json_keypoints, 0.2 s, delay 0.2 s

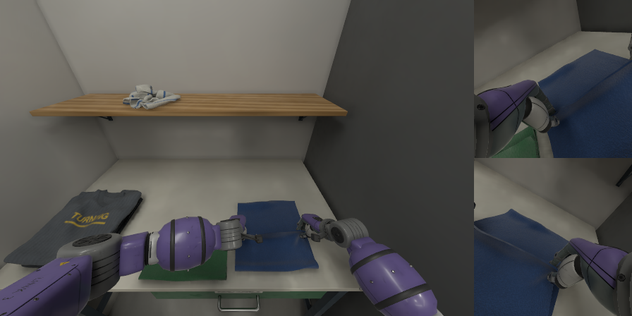R 441 -260 843, -1 15 -99, 100 5 0, 0, tips 16 45 123, 24 56 126, 4 52 124, -12 49 122. L 436 -24 842, -1 -15 -99, -100 3 1, 0, tips 15 -41 124, 16 -56 125, 4 -53 124, -12 -49 122. Base. Head 0 34. Camera 92 0 1452, 83 0 -56, 0 -100 0
{"right": {"points": [441.5, -278.1, 961.7, 430.6, -260.6, 843.1, 450.6, -259.5, 843.1], "thumb": [16.3, 45.5, 122.6], "index": [24.2, 55.9, 125.8], "middle": [4.4, 52.0, 123.6], "ring": [-12.4, 49.5, 121.6]}, "left": {"points": [437.5, -6.8, 960.4, 426.3, -24.1, 841.7, 446.3, -24.7, 841.6], "thumb": [15.3, -40.6, 123.6], "index": [16.3, -56.1, 125.2], "middle": [3.9, -52.6, 123.7], "ring": [-12.5, -49.3, 121.8]}, "base": [0.0, 0.0, 0.000], "head": [-0.001, 0.599]}

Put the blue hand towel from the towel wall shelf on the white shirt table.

{"right": {"points": [448.0, -272.4, 954.6, 437.2, -260.1, 835.3, 457.2, -259.1, 835.2], "thumb": [18.9, 68.7, 110.4], "index": [20.0, 37.1, 116.9], "middle": [5.0, 46.7, 121.6], "ring": [-12.4, 50.3, 121.6]}, "left": {"points": [443.7, -12.5, 953.0, 432.6, -24.7, 833.7, 452.6, -25.3, 833.6], "thumb": [19.0, -68.6, 109.4], "index": [19.5, -37.5, 117.3], "middle": [4.3, -47.0, 121.1], "ring": [-12.5, -49.2, 121.8]}, "base": [0.2, 0.0, 0.000], "head": [-0.003, 0.598]}
